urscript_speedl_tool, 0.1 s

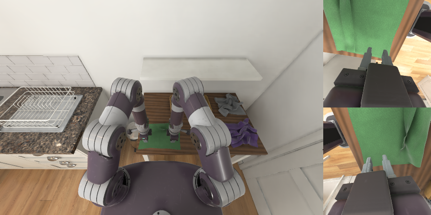R 77 785 335, -1 100 1, -1 -1 100, 31. L -109 785 337, 0 100 0, 0 0 -100, 32. Base. Head 0 52. Camera 843, 0 79 61, 100 0 0

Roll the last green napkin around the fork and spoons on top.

speedl(in_tool([-0.028, -0.085, 0.014, 0.00, 0.00, 0.00]), a=5) # right
rq_move(167) # right
speedl(in_tool([-0.003, 0.074, 0.006, 0.00, 0.00, 0.00]), a=5) # left
rq_move(164) # left
set_base([0.000, 0.000, 0.00])
set_head([0.00, 0.00])
